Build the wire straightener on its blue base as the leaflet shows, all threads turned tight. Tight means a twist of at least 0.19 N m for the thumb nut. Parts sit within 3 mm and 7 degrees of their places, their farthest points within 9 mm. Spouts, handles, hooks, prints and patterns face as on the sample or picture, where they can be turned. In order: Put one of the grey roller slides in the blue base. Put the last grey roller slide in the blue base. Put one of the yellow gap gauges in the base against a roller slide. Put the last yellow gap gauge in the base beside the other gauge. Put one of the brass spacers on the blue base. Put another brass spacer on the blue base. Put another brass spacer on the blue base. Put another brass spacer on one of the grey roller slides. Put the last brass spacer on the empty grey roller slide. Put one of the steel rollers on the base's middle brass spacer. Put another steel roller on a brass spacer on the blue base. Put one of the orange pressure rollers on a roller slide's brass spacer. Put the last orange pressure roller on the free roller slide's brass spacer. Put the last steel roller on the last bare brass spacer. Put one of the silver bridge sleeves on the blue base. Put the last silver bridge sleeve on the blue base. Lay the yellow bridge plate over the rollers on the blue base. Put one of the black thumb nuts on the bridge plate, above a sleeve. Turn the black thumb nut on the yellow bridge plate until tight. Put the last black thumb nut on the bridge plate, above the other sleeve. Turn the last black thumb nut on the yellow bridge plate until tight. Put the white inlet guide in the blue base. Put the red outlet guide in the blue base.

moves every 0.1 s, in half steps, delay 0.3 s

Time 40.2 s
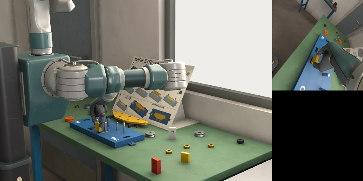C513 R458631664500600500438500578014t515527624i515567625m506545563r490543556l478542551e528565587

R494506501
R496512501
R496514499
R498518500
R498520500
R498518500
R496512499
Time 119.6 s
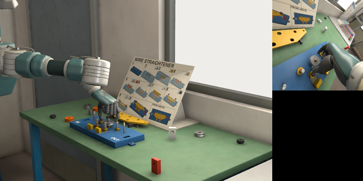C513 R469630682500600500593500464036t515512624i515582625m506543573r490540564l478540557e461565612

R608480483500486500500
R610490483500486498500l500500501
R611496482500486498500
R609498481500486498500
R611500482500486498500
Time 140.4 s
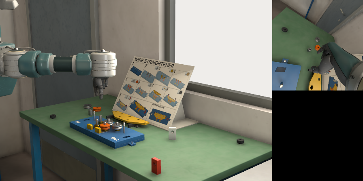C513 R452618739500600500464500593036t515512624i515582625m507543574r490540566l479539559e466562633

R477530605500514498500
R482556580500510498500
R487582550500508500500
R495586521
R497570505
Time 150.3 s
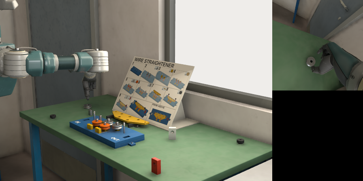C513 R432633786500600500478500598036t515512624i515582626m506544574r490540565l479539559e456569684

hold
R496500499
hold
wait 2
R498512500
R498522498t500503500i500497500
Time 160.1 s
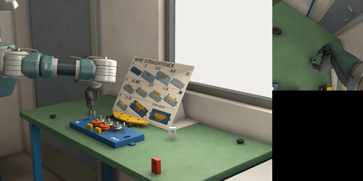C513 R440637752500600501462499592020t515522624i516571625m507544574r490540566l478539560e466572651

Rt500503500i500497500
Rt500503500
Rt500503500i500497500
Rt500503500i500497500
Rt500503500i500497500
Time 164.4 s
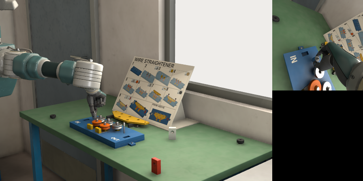C513 R450631705500600501521499598007t515532624i515563625m507545563r490542556l478542551e455566601

Rt500499500i500501500
Rt500499500
R498500500t500499500i500502500
Rt500498500i500502500
Rt500497500i500503500
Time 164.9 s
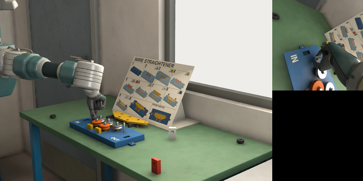C513 R450635705500600501521499598010t515530624i515565625m507545563r490542556l478542551e455566601

Rt500497500m500500501
Rt500497500i500502500m500499505r500498503l500499501
R496486499t500497500i500502500m499500506r500498506l501498505
R496470501m499500506l500498504
R499442506m500500502l501499506e499480496
R498420516498500498500t501498500i500501500m500500502r500500502
R504422546496504491500m500500502r500500502l501500504
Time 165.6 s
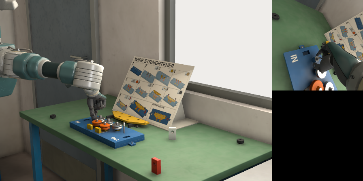C513 R450634705501600501521499598017t514525624i515569625m506544568r490540560l478540554e455566601

R509446578491506484500r500500502l500500502
R514478603490510481500m500500502r500500502
R516498614490510479500m500500502r500500502
R514510614491510477500m500500502
R514510612491510475500m500500502
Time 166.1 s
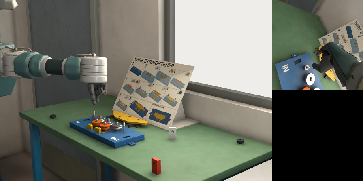C513 R452618716508600497524501597019t515523624i515571625m506544571r490540564l478539559e460562610

R515510610493510476500e504496640
R514512612493510476500
R516512612493508474500
R514514612493508476500
R517514610493510476500
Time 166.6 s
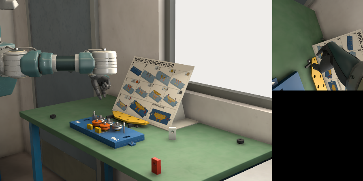C513 R457620741523597488532504595019t515523624i515571625m506544574r490540566l478539559e466562646

R519514609493510476500e452504623
R526516606495508476500
R535518600497506479500
R546524586496504483500
R558530572497502487500
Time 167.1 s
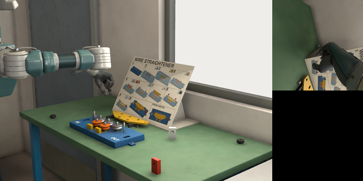C513 R463624772542588478541503591019t515523624i515571625m506544574r490540566l478539559e459563679

R567532556500502492500e451530553
R574536543e456530543
R573534533
R567536529
R551524521
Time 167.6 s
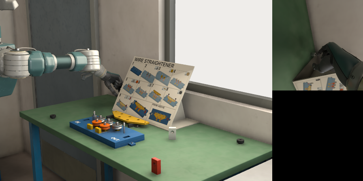C513 R477629791551582474545501589019t515523624i515571625m506544574r490540566l478539559e445569699

R528518510
R512508501
R505504497
hold
hold
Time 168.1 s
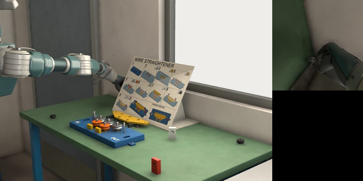C513 R489636797551582474545500589019t515523624i515571625m506544574r490540566l478539559e434576708

hold
hold
hold
R495498495
hold
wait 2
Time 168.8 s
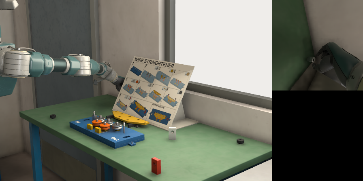C513 R490636797551582475545500590019t515523624i515571625m506544574r490540566l478539559e434576709

R499508496
R502520492t500501500i500498500
R502526492t500503500i500496500
R499520496i500496500
Rt500503500i500496500
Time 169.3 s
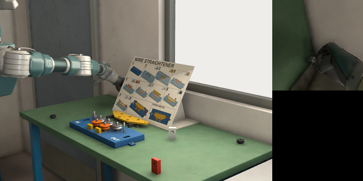C513 R490638796551582474545500590019t515523624i515571625m506544574r490540566l478539559e434577708

Rt500503500i500496500
R497498497i500496500
Rt499503501i500495500
Ri500495500
Rt500501500i499500500
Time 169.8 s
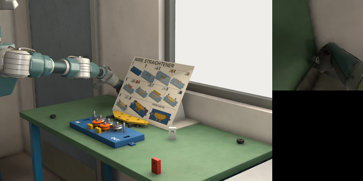C513 R491641796551582474545500590012t516527624i515565625m506544574r490540566l478539559e433579709

Rt501504498i501495498m500500499
Rt501509497i501491497m500500497r500500497l501500498
Rt501513497i502487496
R492488498m500500497r500500497l501500497
R488474497t501513497m500500497r500500497
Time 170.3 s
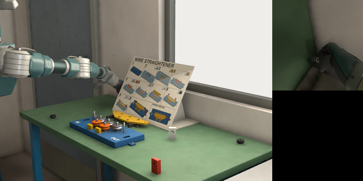C513 R491641796551582475545500590009t515528624i515562625m506544574r490540566l478539559e433579709

R477452493t501513496i502488496m500500497l501500498
R457432482m500500497r500500497l500500498
R436426467t501513496i502487496m500500497l500500498
R418436453m500500497r500501497l500500498
R411454439m500500497l500501498
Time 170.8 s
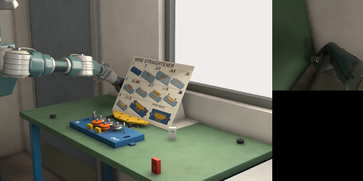C513 R488636795551582475544500590008t515530624i515561625m507544569r490540561l479540556e436576706

R411464429e542472450
R427474414498506502500m500500497r500501498l500501498e538474451
R448480400500510502500e540482441
R475486392500514502500e542486431
R496494387500516502500m500501499r500502499l500501499
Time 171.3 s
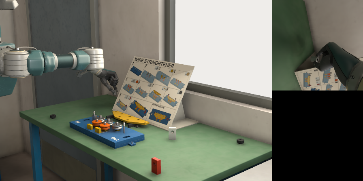C513 R468623781552582475544499590008t515530624i515561625m507544565r490541558l478541553e450566693

R513496386499518504500
R521498386499518504500
R523498386498518502500
R523500386498518502500e523494413
R523500386498518502500e520490410
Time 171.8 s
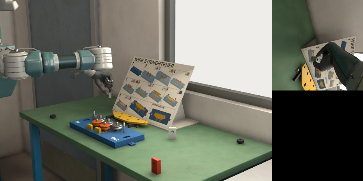C513 R465620754547583470555499584008t515530624i515561625m507545562r490543556l478542551e460563675

R523500386498518502500
R523500386498518502500
R525496389498518502500
R525498389498518502500
R523500388498518500500e491498402
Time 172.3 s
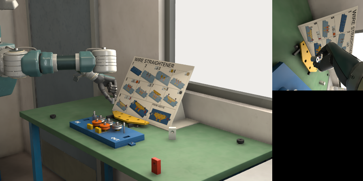C513 R470620728541584464566501576008t515530624i515561625m507545562r490543556l478542551e466562652

R523500388498518500500e486494398
R523498388498518500500
R523498388498518500500
R523498388496518499500
R522498390496518499500
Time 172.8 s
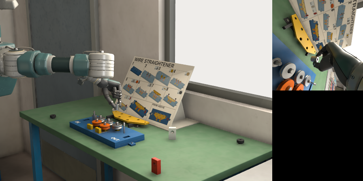C513 R477620699534584457576502565008t515530624i515561625m507545562r490543556l478542551e465562626

R524498393496516499500
R519500406497514497500
R514502427497510497500
R507504459498506500500
R502506482
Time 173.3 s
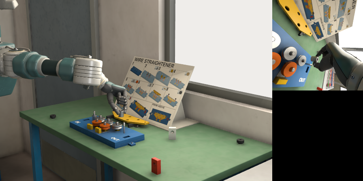C513 R483620668527582450586503551008t515530624i515561625m507545562r490543556l478542551e455562600

R498504498500502500500
hold
hold
hold
hold
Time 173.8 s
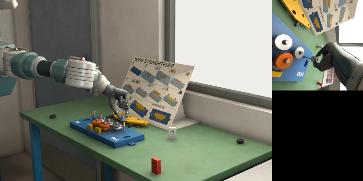C513 R485622660525582448588503547008t515530624i515561625m507545562r490543556l478542551e450563592

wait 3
R498498502
hold
hold
R498498502
hold
hold
R498502498500500498500
R501504496503502497500
R501506496503502497500
R500504498503502497500
R498508500
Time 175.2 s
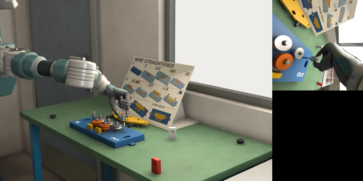C513 R485622660526582449588502547008t515530624i515561625m507545562r490543556l478542551e450563592

R496512499
R496522499
R498528500
R498532500
R498534502
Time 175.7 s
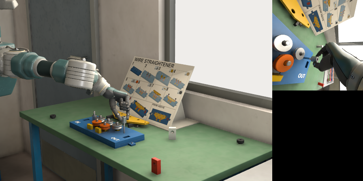C513 R485624660527582450589500546008t515530624i515561625m507545562r490543556l478542551e450563592

R496534501
R496532499
R498522500
R498512502t502510497i502490497
R498504502t500503499i500497499
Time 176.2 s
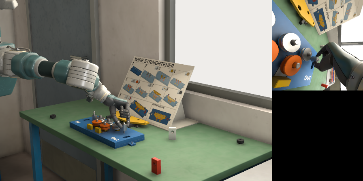C513 R485633660526582449589500546008t515530624i515561625m507545562r490543556l478542551e451564594

R496502499t500499500i500501500
Rt500499500i500501500
R498500500t500499500i500502500
Rt500498500i500502500
Rt500495500i499506500m500500502r500499501l500499501
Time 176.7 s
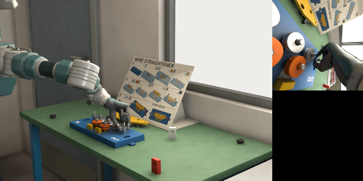C513 R485636660527582450589500546011t515528624i515563625m507545562r490543556l478542551e452565595

Ri500506500m500497504r500499502
Rt501498500m500498507r500498506l501498505
Rm500498507r500499504l501499504
R496488499m499500506r500497504l501499506
R496476499m499501505r500499505
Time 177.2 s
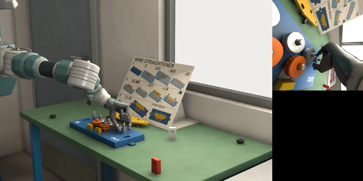C513 R486636660526582450589500546017t515524624i515568625m507544564r490542557l478541551e452565595

R498468502m500500502l500499503
R498470502m500501502l500500502
R498480500
Rr500500501
hold
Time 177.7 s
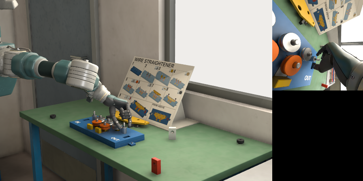C513 R486631660527582450589500546018t515524624i515570625m506543573r490540565l479539559e451564594

hold
Rt500499501i500501501
Rt499493502i500509502m500501508
R496498501t499480502i502519501m499509530
Rt500471500i505528499m498537547
Rt501473497i504525497m499553539
Ri506515497m501547518
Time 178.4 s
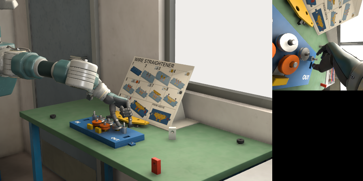C513 R486630660527582450589500546022t515521625i515573627m506544576r490540566l478539560e450564593

Rt500492498i504506498m502529503
Rm501514500
Ri501501500
Rm500502500
R498492502t500505501i500491501m500494500
